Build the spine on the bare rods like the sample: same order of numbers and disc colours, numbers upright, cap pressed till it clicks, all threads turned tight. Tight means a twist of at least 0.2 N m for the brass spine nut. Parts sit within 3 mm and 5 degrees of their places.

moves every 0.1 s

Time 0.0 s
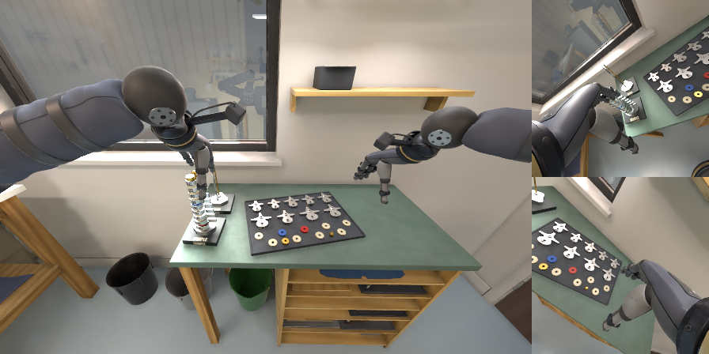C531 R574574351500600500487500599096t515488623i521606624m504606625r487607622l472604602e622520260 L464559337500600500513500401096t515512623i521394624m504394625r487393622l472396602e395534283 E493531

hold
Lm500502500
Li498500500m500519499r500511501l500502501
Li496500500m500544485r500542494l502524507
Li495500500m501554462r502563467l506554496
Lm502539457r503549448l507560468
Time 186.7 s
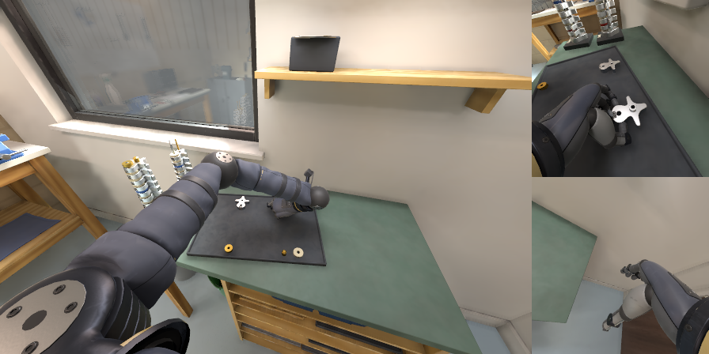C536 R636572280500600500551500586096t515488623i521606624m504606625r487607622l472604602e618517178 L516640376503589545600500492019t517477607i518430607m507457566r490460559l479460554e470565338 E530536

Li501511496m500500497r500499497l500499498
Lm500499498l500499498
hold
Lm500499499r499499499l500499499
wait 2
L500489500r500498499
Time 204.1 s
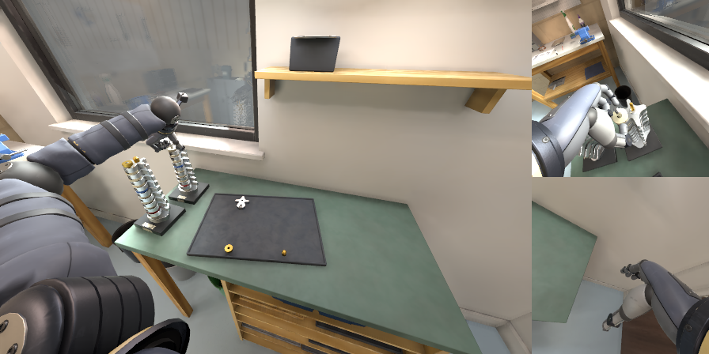C536 R636572280500600500551500586096t515488623i521606624m504606625r487607622l472604602e618517178 L410582400508594534597501474026t516481606i517425608m507456569r490459561l478460554e389554309 E530536

L500499500m500501505r500500504
L500494499m500501504l501501504
L502488498r500500502
L506487492501499499500r500500502
L510489486l500500501
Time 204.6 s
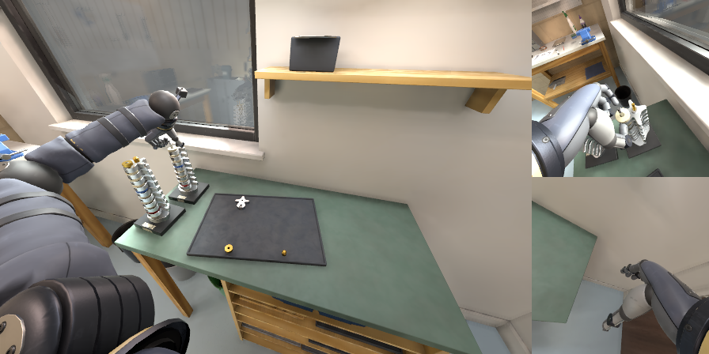C536 R636572280500600500551500586096t515488623i521606624m504606625r487607622l472604602e618517178 L412578398509593535597501475026t516481606i517425608m507456574r490459565l479461559e389554309 E530536

L514494482502498499500r500501501
L520500482503498499500r500501501
L530511483505497498500
L538521484507497496500
L544529485507497496500
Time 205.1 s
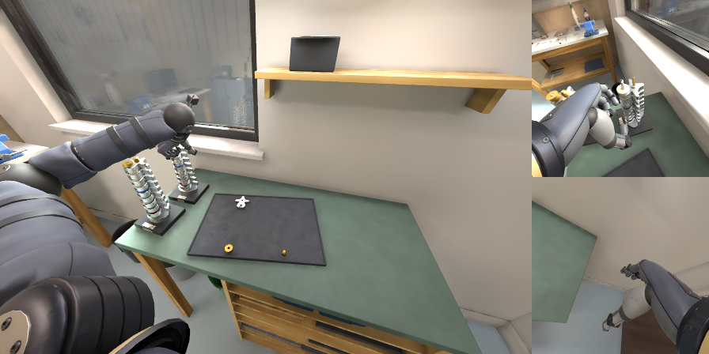C536 R636572280500600500551500586096t515488623i521606624m504606625r487607622l472604602e618517178 L427583389510589545598499479026t516481606i517425608m507456574r490460566l478461560e389555308 E530536

L547535487506496497500e513492514
L547539489504496498500e519490521
L545539491502496498500
L543543492498496500500
L541544493496496501500
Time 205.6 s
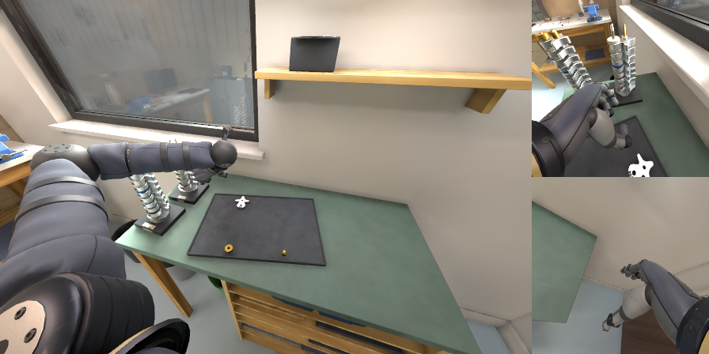C536 R636572280500600500551500586096t515488623i521606624m504606625r487607622l472604602e618517178 L450602384509587549599498486026t516481606i517425608m507456574r490460566l478461560e401551321 E530536

L540545493496497502500
L539545493497497502500
L535543494498497501500e543508523
L530537495
L522526496
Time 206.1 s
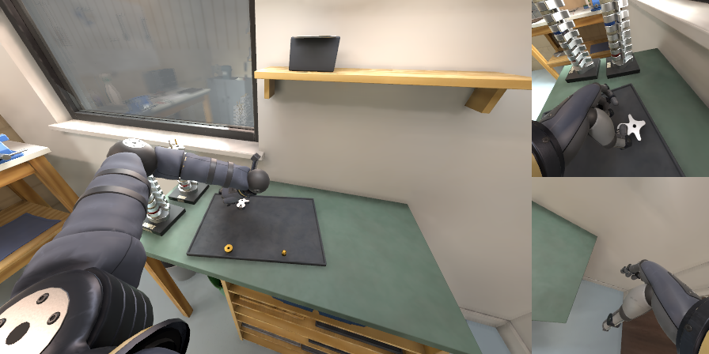C536 R636572280500600500551500586096t515488623i521606624m504606625r487607622l472604602e618517178 L470627380503589545600500492026t516481606i517425608m507456574r490460566l478461560e424555334 E530536

L514517496
L506508498500499499500
L502503499
L500501500500500500500
L500500500
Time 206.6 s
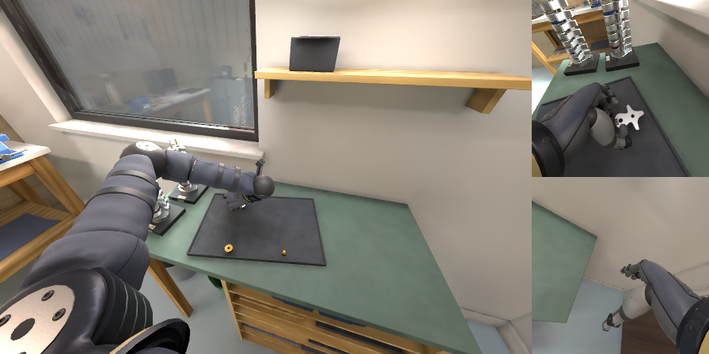C536 R636572280500600500551500586096t515488623i521606624m504606625r487607622l472604602e618517178 L473631380504589546600500492026t516481606i517425608m507456574r490460566l478461560e428558336 E530536

hold
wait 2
L499510500
L499519500500501500500
L499521500
L500517500
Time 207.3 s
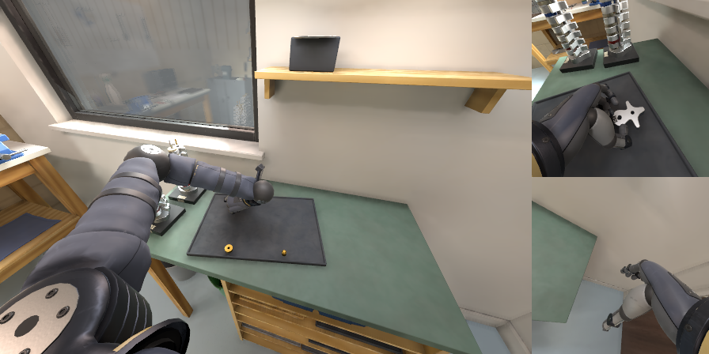C536 R636572280500600500551500586096t515488623i521606624m504606625r487607622l472604602e618517178 L473637380504589546600500491026t516481606i517425608m507456574r490460566l478461560e429560337 E530536

L501510500
hold
hold
Lt500499500
Lt500497499i500503499r500500499
Lt500494499i500507498m500500498r500500497l501499498
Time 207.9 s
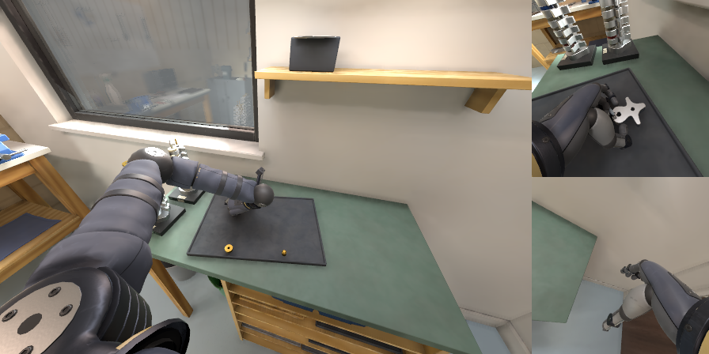C536 R636572280500600500551500586096t515488623i521606624m504606625r487607622l472604602e618517178 L473640380504589546600500491024t516480606i517425607m507456573r490460566l478461560e430562337 E530536

Lt500491498i501510497m500500497l501500497
Lt501493499i501506499m500500497r500500497l501500497
Lt501492498i501507498m500500497r500500497l501500497
Lt501491498i501508498m500500497r500500497
Lt501489497i502510497m500500497r500500497l500500498
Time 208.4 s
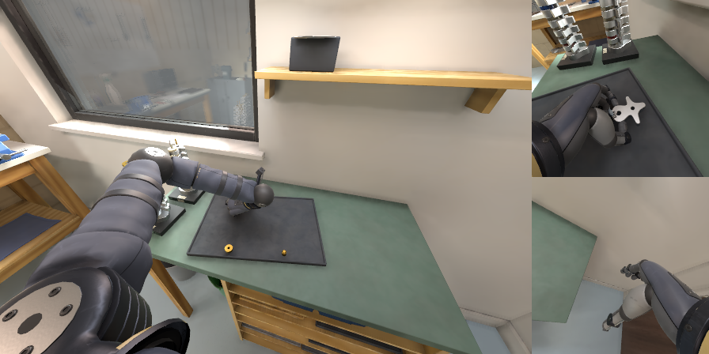C536 R636572280500600500551500586096t515488623i521606624m504606625r487607622l472604602e618517178 L473640380504589546600500491018t517476606i517430607m507456569r490460561l479461555e430562337 E530536

Li502511497m500500497r500500497l500500498
Lt501489496m500500497l500500498
Li501512496m500500497r500499498l500499498
hold
Lm500499498r500499499l500499499
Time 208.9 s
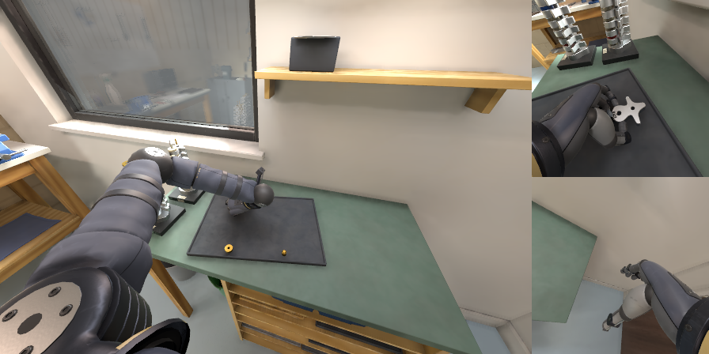C536 R636572280500600500551500586096t515488623i521606624m504606625r487607622l472604602e618517178 L473640380504589546600500491018t517476606i517430607m507456564r490459558l479460552e430562337 E530536

hold
Li502511496r499499499l500499499
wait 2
Lt500488496r500498499
hold
L499501500
hold
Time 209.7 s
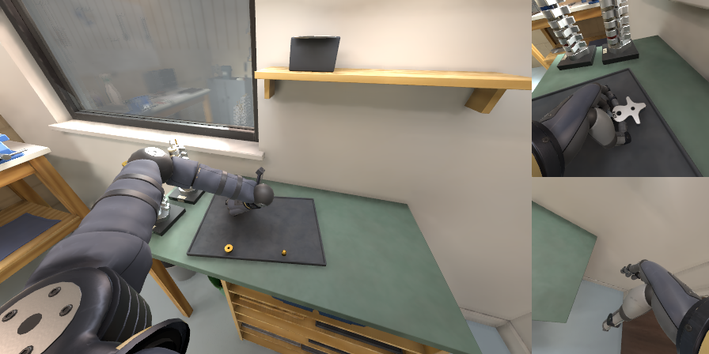C536 R636572280500600500551500586096t515488623i521606624m504606625r487607622l472604602e618517179 L473640380504589546600500491018t517476606i517430607m507455563r490457556l478459551e430562337 E530536

hold
hold
L500490500
L500479501
L498472502
L494469501500501500500
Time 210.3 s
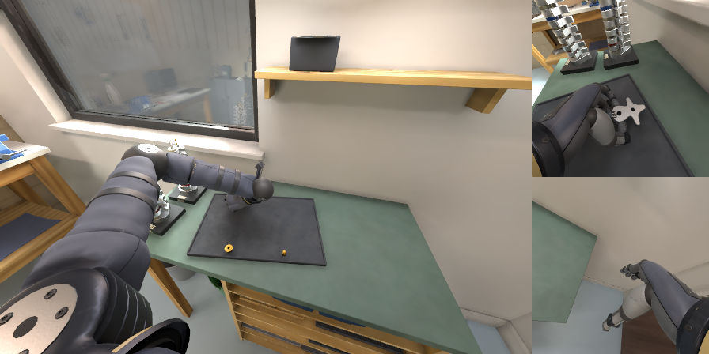C536 R636572280500600500551500586096t515488623i521606624m504606625r487607622l472604602e618517178 L473632380504589545600500491018t516476606i517430607m507455563r490457556l478459551e428558336 E530536

L486462504
L480456507501502499500
L473451509502502498500
L468449510502502497500
L465449510502503497500
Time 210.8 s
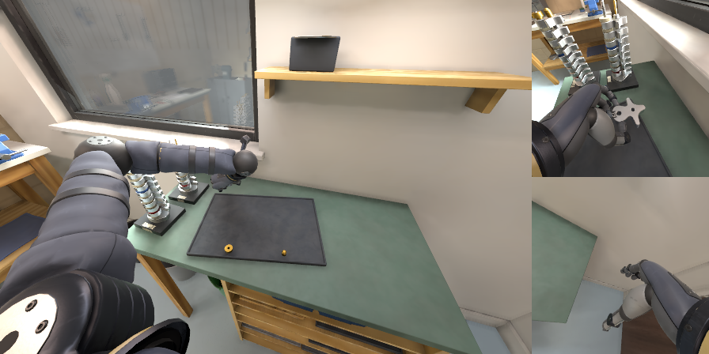C536 R636572280500600500551500586096t515488623i521606624m504606625r487607622l472604602e618517178 L463611383507588547599498488018t516476606i517430607m507455563r490457556l478459551e411551328 E530536

L464450510503503497500e464494474
L463452511503503497500e468496474
L462453512503503498500
L461454512502503500500
L460457512502503502500
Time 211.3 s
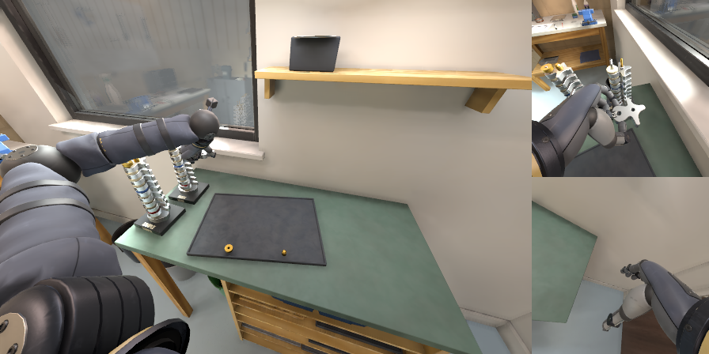C536 R636572280500600500551500586096t515488623i521606624m504606625r487607622l472604602e618517178 L440582390515585550598494481018t516476606i517430607m507455563r490457556l478459551e395550315 E530536

L457465514502504504500
L455473516501504504500
L454483517501503503500
L456492517501502503500
L465498513501502502500
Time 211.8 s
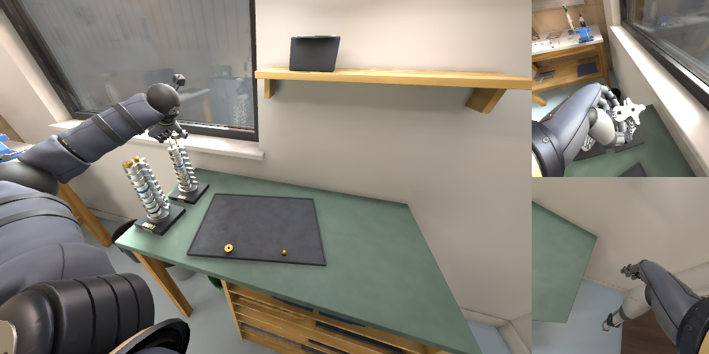C536 R636571280500600500551500586096t515488623i521606624m504606625r487607622l472604602e618517178 L416569399513586550597499475018t516476606i517430607m507455563r490457556l478459551e388554307 E530536

L477500509
L489500505
L497500501
L500500500
hold
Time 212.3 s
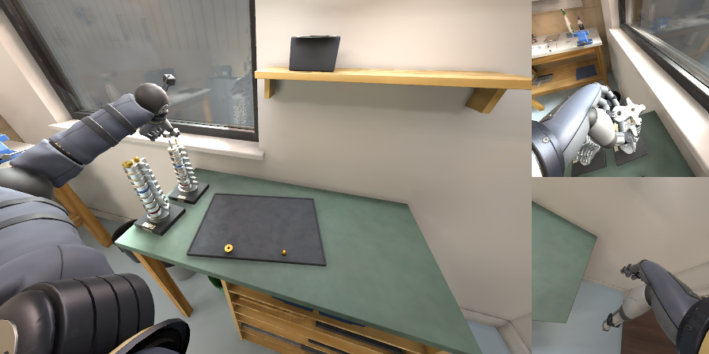C536 R636572280500600500551500586096t515488623i521606624m504606625r487607622l472604602e618517178 L410569401513585550597500474018t516476606i517430607m507455563r490457556l478459551e387555306 E530536

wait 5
L500499499
hold
hold
Lt502489496
hold
L500500500501500500500
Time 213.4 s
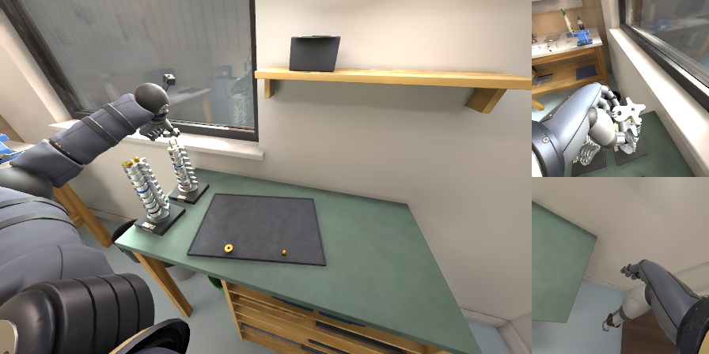C536 R636572280500600500551500586096t515488623i521606624m504606625r487607622l472604602e618517178 L410569401513585551597500474018t517476606i517430607m507455563r490457556l478459551e387555306 E530536

L501505499504499499500
L501509497506497498500
L501510498
L500509499
L500509500
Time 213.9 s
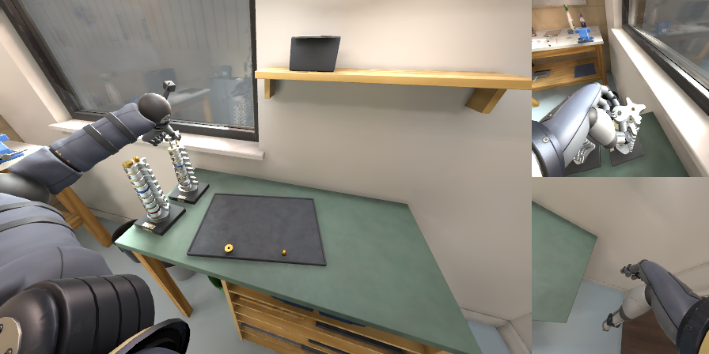C536 R636571280500600500551500586096t515488623i521606624m504606625r487607622l472604602e618517178 L410573401513582556597500477018t517476606i517430607m507455563r490457556l478459551e385558304 E530536

L500508500
hold
hold
L500500500
hold
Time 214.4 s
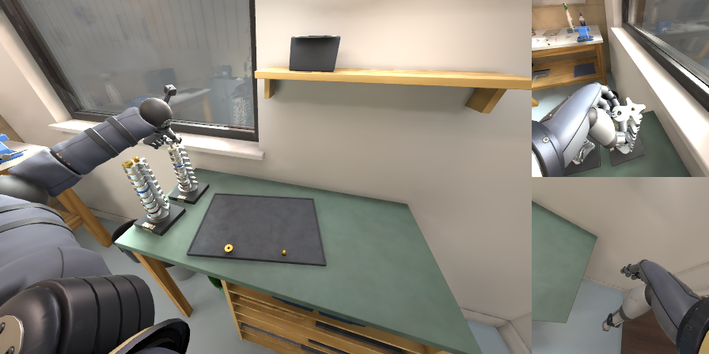C536 R636572280500600500551500586096t515488623i521606624m504606625r487607622l472604602e618517178 L410575401513582556597500477018t517476606i517430607m507455563r490457556l478459551e385558303 E530536

L500500500501500500500
hold
hold
hold
L500504500
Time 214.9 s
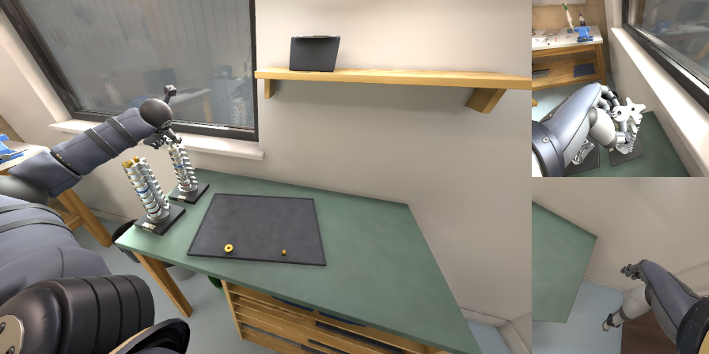C536 R636572280500600500551500586096t515488623i521606624m504606625r487607622l472604602e618517178 L410575401514581556597500477018t517476606i517430607m507455563r490457556l478459551e385558303 E530536

L500509500
L500511500
L500510500t501491498i501509497
L500507500t500497499i500503499
L500504500t500501500i500499500
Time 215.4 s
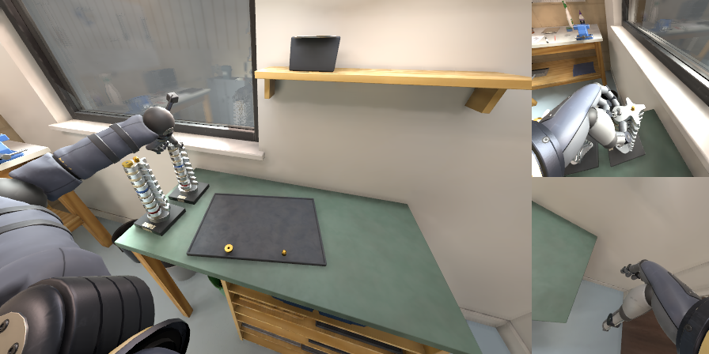C536 R636572280500600500551500586096t515488623i521606624m504606625r487607622l472604602e618517178 L410580401513581557597500477018t517476606i517430607m507455563r490457556l478459551e384559302 E530536

Lt500502500i500498500
Lt500504501i500497500
L499501500t499505501i499496500
Lt499504500i499496500m500501505r500502504l500500503
Lm500502507r500501503l500501503
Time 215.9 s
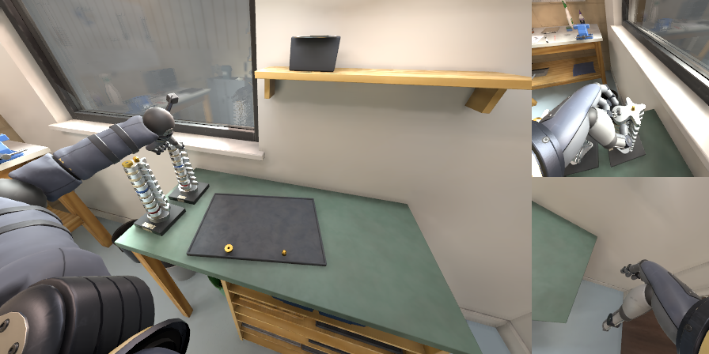C536 R636572280500600500551500586096t515488623i521606624m504606625r487607622l472604602e618517178 L410581401514581556597500477026t516482607i516425607m507456566r490458558l478459553e384559302 E530536

Lm500501507r500502506l501502506
L501495500m500500506r500501504l500501503
L501488500r500500504l500500503
L502484501501501499500r500500502l500500502
L504484505502502498500m500500501r500500502
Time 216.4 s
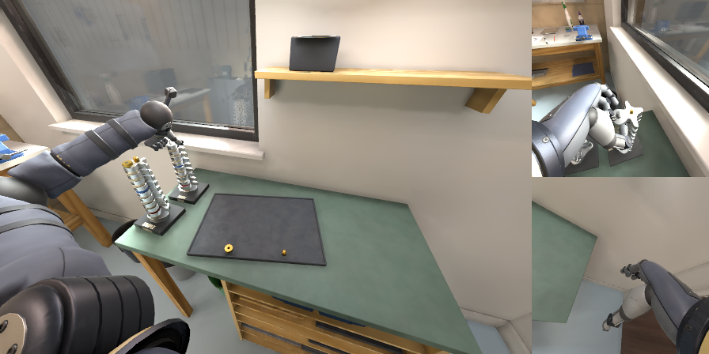C536 R636572280500600500551500586096t515488623i521606624m504606625r487607622l472604602e618517178 L411576401515581557597499476027t516482607i516424607m507457573r490459564l478460558e385558303 E530536

L507486506503503498500r500500502l501500501
L510489504503503498500r500500502l501500501
L516492496t501495500i501505500r500501501
L524494485500499501500
L534497473497497502500i501505500
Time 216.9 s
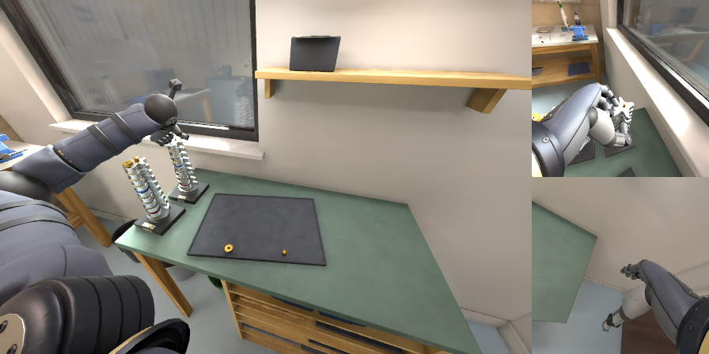C536 R636571280500600500551500586096t515488623i521606624m504606625r487607622l472604602e618517178 L420571398517579559597499474020t517478607i517429607m507457574r490460566l479460559e386557305 E530536

L542499464495496502500i500505500
L542501461494495502500t500499500e511487512
L536503465494495500500t500498499i500503500e512485513
L528503472495496499500t500497499e511487511
L521505479495497498500t500500499i500501500
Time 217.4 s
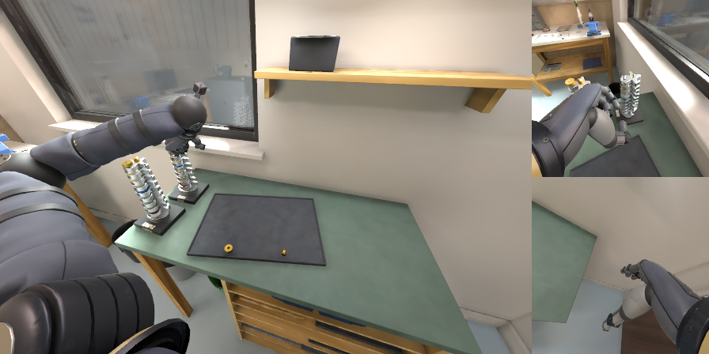C536 R636571280500600500551500586096t515488623i521606624m504606625r487607622l472604602e618517179 L439572380512584553598498482015t517475606i517433607m507457574r490460566l479460559e391551311 E530536

L520506481496497497500t500497499i501505498m500500499r500500499l500500499
L524509479495497496500t500500501i500501500m500500501r500500501l500501500e510487508
L530514475494496495500t500496500i500503499m500500499r500500499l500500499e512482509
L537519469492495492500t500499501i499497501m500500501r500500501l500500501e516483512
L541526466491495490500
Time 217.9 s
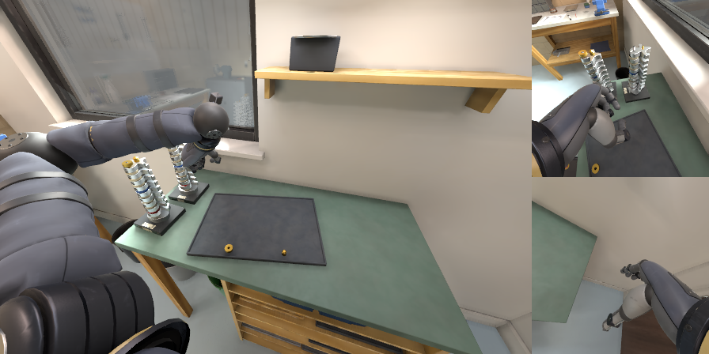C536 R636571280500600500551500586096t515488623i521606624m504606625r487607622l472604602e618517179 L455580366517588545598485490011t517472606i518435607m507457574r490460566l478461559e397544316 E530536

L542532467490494490500
L542536470489494491500
L542539472489495493500
L542541473489496496500e537494522
L542542473489496500500e544495524
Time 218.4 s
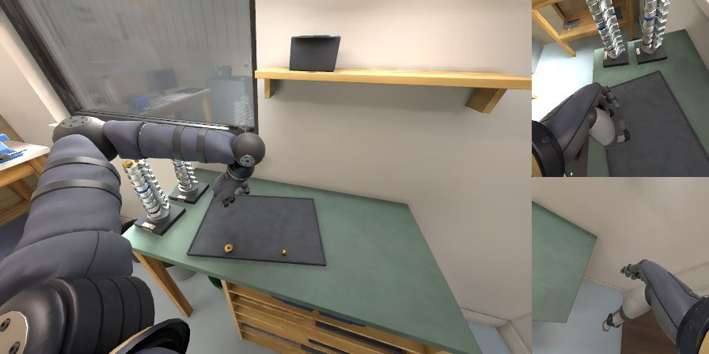C536 R636571280500600500551500586096t515488623i521606624m504606625r487607622l472604602e618517178 L478600350523593530597474504012t517472607i517433607m507457574r490460566l478461560e413540327 E530536

L542541474489495503500
L543541474489494506500
L544540474489494508500
L544539473488494510500
L543535473489493510500
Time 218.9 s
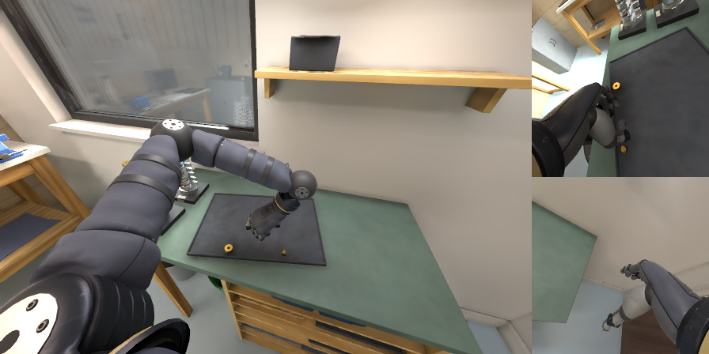C536 R636571280500600500551500586096t515488623i521606624m504606625r487607622l472604602e618517178 L501622334506599512598492520012t517472607i517433607m507457574r490460566l478461560e448546339 E530536

L539529475490492507500
L531521479492493504500
L522513485494496501500
L513507491496498499500
L505503496
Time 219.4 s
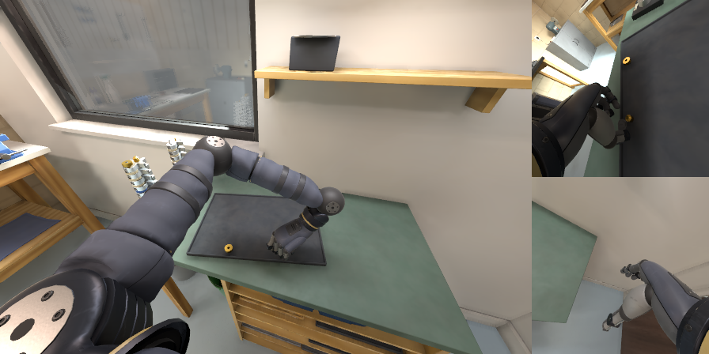C536 R636571280500600500551500586096t515488623i521606624m504606625r487607622l472604602e618517178 L514631325500600500596500529012t517472607i517433607m507457574r490460566l478461560e468555339 E530536

L501500499
L500500500500500500500
hold
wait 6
L499499501
hold
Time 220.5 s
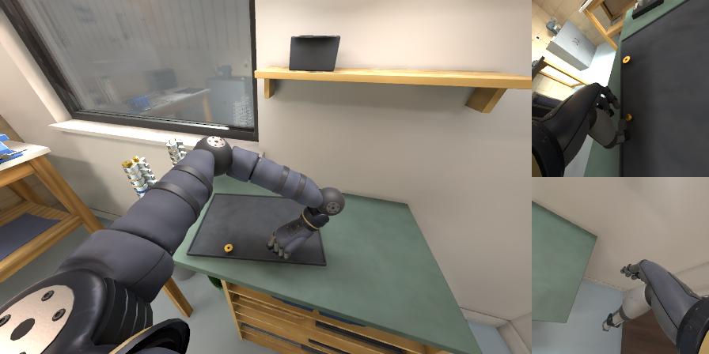C536 R636571280500600500551500586096t515488623i521606624m504606625r487607622l472604602e618517178 L514631325500600500596500529012t517472607i517433607m507457574r490460566l478461560e468555339 E530536

L500500500
hold
L500502499
L499510499
L499518499e502508500
L499519500e503508500
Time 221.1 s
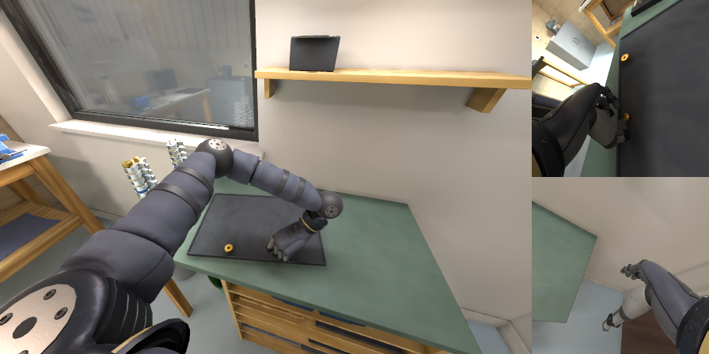C536 R636571280500600500551500586096t515488623i521606624m504606625r487607622l472604602e618517178 L514634325500600500596500529012t517472607i517433607m507457574r490460566l478461560e469558339 E530536

L500515500t501496500i501504500e503506500
L500510500t501495500i501505500e502504500
L500504500
Lt500498500i500505500
Lt500499500i500505501
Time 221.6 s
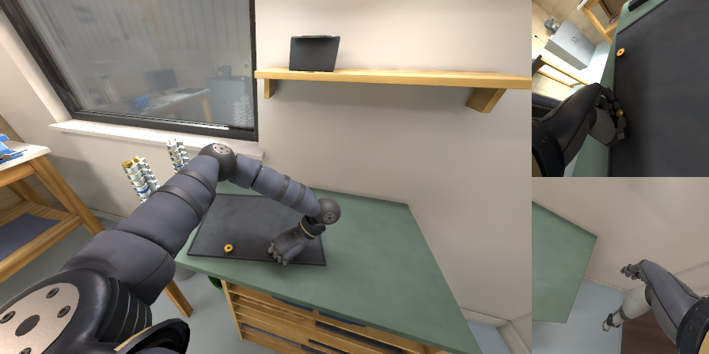C536 R636572280500600500551500586096t515488623i521606624m504606625r487607622l472604602e618517178 L514640325500600500596500529005t518468607i518439608m507457574r490460566l478461560e470559339 E530536

Lt500498500i501505501
Lt500501499i500501499
Lt500498498i500502497m500500498r500500498l501500499
L500501500t501496497i501504496m500500497r500500497l501500497
Li501504498m500500497r500500497
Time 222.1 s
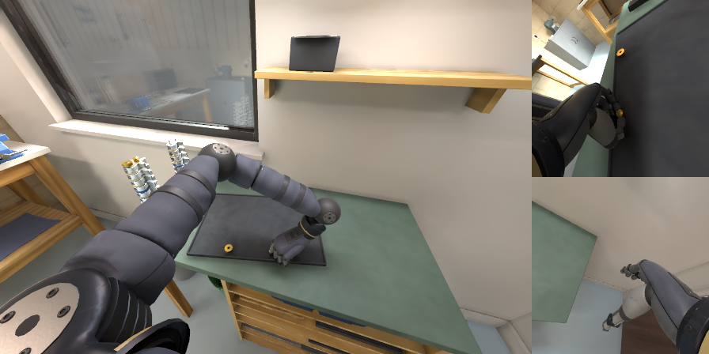C536 R636571280500600500551500586096t515488623i521606624m504606625r487607622l472604602e618517178 L514640325500600500596500529003t518467606i518442607m507457572r490460565l479461558e470560339 E530536

Lt500495498i501505498m500500497r500500497l501500497
Lm500500497r500500497
Li501506498m500500497r500500497l500500498
L500498500m500500497r500500497l500500498
L500489500m500500497r500500497l500500498
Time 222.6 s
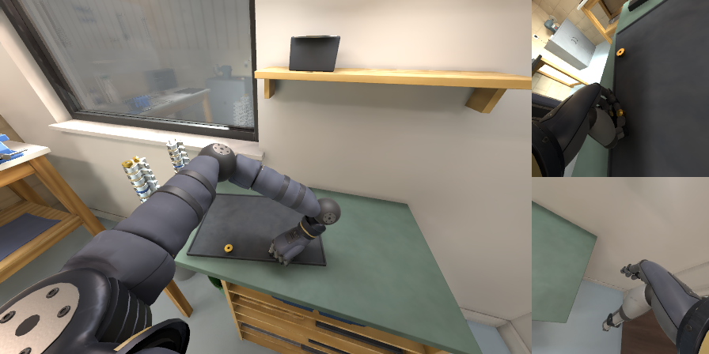C536 R636571280500600500551500586096t515488623i521606624m504606625r487607622l472604602e618517178 L514640325500600500596500529002t518466606i519442608m507457568r490460560l479461554e470560339 E530536

L499480500m500500497r500499497l500499498
L498481501m500500497l500499498
L497486505
L491487513500503499500i501506497m500499498r499499499l500499499
L484486523501505499500
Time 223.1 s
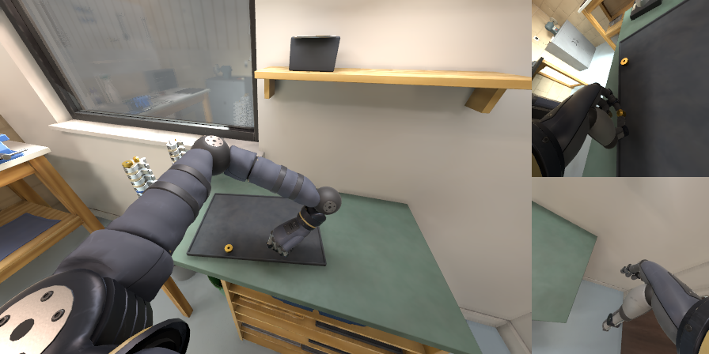C536 R636572280500600500551500586096t515488623i521606624m504606625r487607622l472604602e618517179 L513632327500600500596500529002t518466606i519442608m507457564r490459557l479460552e466554339 E530536

L476482534503507498500
L469479542504509496500m500499500r500498499l500499499
L465477545505509495500
L463476547506509495500
L464475547507509495500e456484492
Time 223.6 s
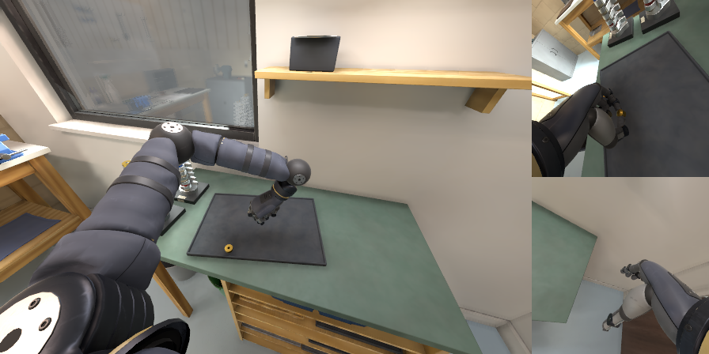C536 R636571280500600500551500586096t515488623i521606624m504606625r487607622l472604602e618517178 L496620350509599507599491512003t518466606i519442608m507455563r490457556l478458551e444547339 E530536

L464475547506509496500e459486490
L464475548505509498500e465491490
L464475548504508499500e470493490
L463475547503508501500e477494491
L462474545501508502500e481493491
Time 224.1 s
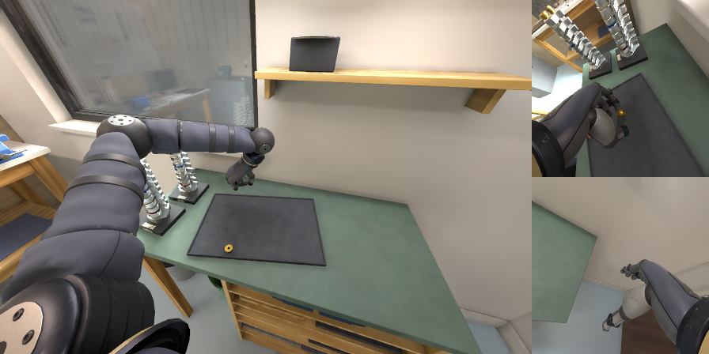C536 R636572280500600500551500586096t515488623i521606624m504606625r487607622l472604602e618517178 L478608374515598513599486497003t518466606i519442608m507455563r490457556l478458551e425542333 E530536

L461472543499508504500
L460470541498508505500
L458468537497508506500
L455467533497508507500
L453466527497508506500
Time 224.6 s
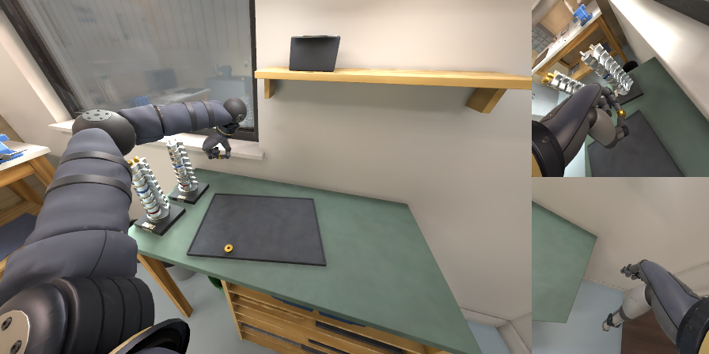C536 R636572280500600500551500586096t515488623i521606624m504606625r487607622l472604602e618517178 L455591396508599506598493482003t518466606i519442608m507455563r490457556l478458551e420538330 E530536

L451465521497507505500
L448466516498506504500
L446469512498506504500
L447475508499506503500
L450482504500505502500t501496499i501507496
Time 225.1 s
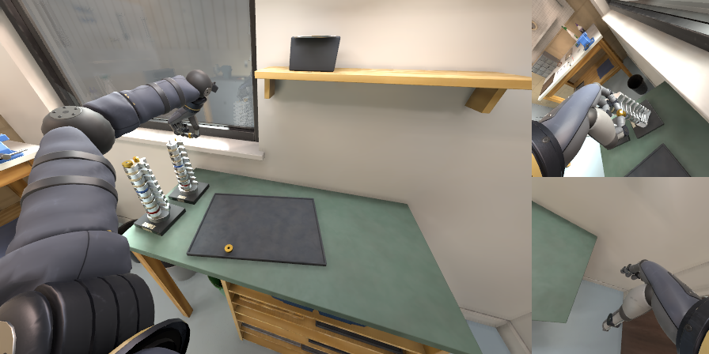C536 R636571280500600500551500586096t515488623i521606624m504606625r487607622l472604602e618517178 L424573405501600500595499469003t518466606i519442608m507455563r490457556l478458551e412535325 E530536

L461490501500503501500
L474496499e489500492
L487499499
L496500500
hold
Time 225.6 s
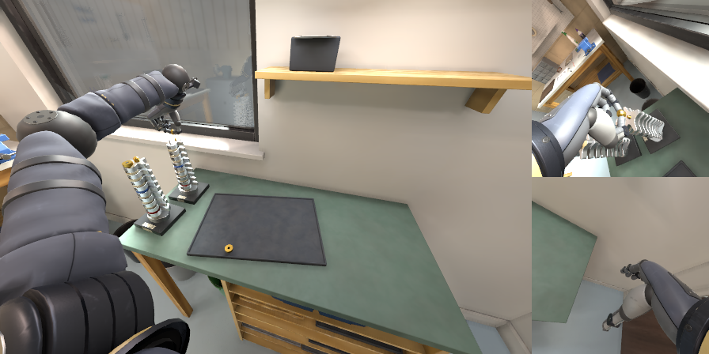C536 R636572280500600500551500586096t515488623i521606624m504606625r487607622l472604602e618517178 L411570405500600500594500466003t518467606i519442608m507455563r490457556l478458551e407536322 E530536

L500500500
L500499500500501500500
hold
hold
hold
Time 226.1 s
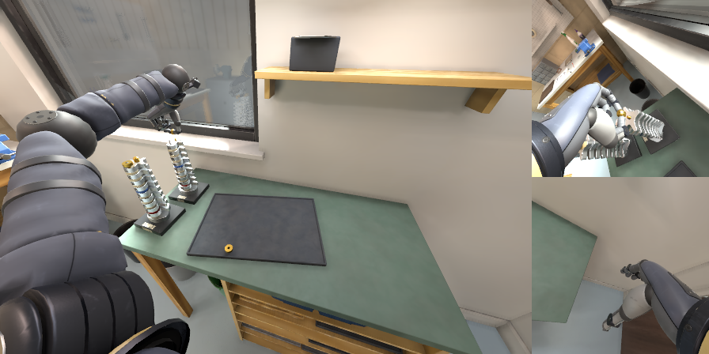C536 R636572280500600500551500586096t515488623i521606624m504606625r487607622l472604602e618517178 L411570405500600500594500465003t518467606i519442608m507455563r490457556l478458551e407536322 E530536

L500505499502500500500
L500510498
L500511498502500500500
L500510500
L500509500
